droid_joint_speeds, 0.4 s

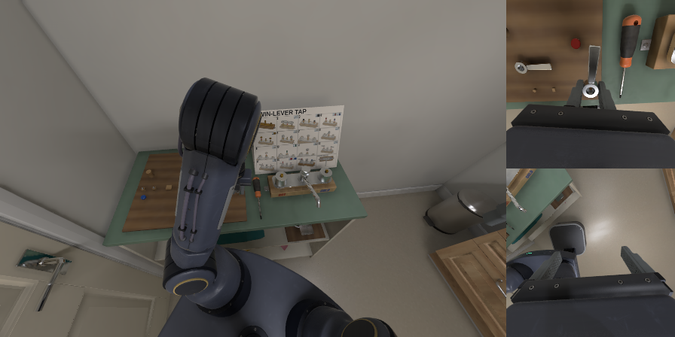R joints 28 -6 23 82 -18 101 -9, 331 -350 1287, 0 0 -100, 0 -100 0, 110. L joints -47 37 -66 124 24 36 -8, 357 251 956, 0 0 -100, 39 -92 0, 26. Torso joints 576. Base. Head 25 52. Camera 40 32 1584, 56 27 -78, 43 -90 0

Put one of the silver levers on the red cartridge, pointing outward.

[0.00, 0.00, 0.00, 0.00, 0.00, 0.00, 0.00, 0.00, -0.26, 0.42, -0.22, -0.30, 0.47, 0.40, 1.08, 1.00, -0.001, 0.000, 0.000, 0.000, 0.00, 0.00]
